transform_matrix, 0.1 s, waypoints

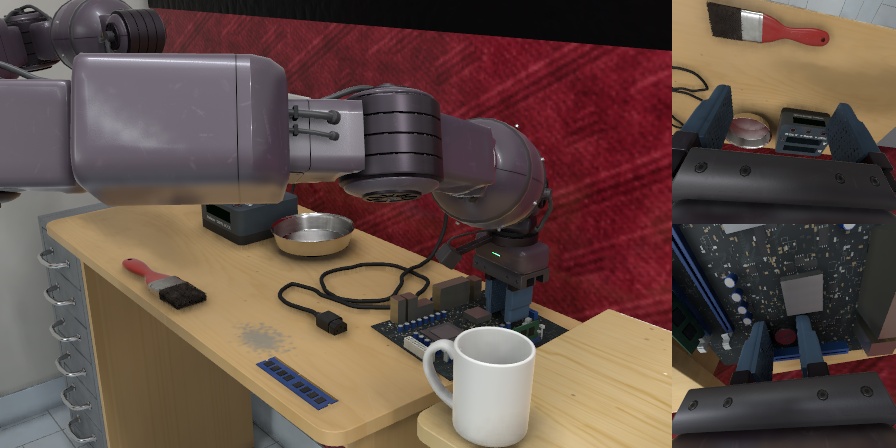R 874 -318 20, 0 0 -100, 12 99 0, 26. L 565 149 217, 0 0 -100, 0 100 0, 94. Camera 104 -913 488, 58 74 -34, 78 -62 -2
right matrix: -0.993 0.115 -0.003 0.874 0.115 0.993 -0.003 -0.318 0.003 -0.003 -1.000 0.020; gripper: 0.026
left matrix: -1.000 0.000 -0.001 0.565 0.000 1.000 0.000 0.149 0.001 0.000 -1.000 0.217; gripper: 0.094

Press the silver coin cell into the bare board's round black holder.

right matrix: -0.992 0.124 0.001 0.877 0.124 0.992 -0.005 -0.318 -0.002 -0.005 -1.000 0.027; gripper: 0.000
left matrix: -1.000 -0.001 0.000 0.564 -0.001 1.000 0.000 0.148 0.000 0.000 -1.000 0.218
